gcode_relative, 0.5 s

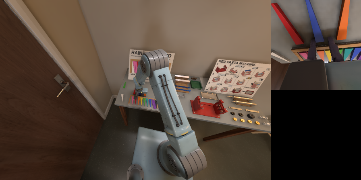R 483 273 14, 0 0 -100, 10 -100 0, 29. Camera 12 201 724, 58 13 -80, 22 -98 0

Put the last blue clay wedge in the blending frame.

G91 G1 X-0.2 Y0.3 Z-0.1 A0.0 B0.0 C0.0 S0.0
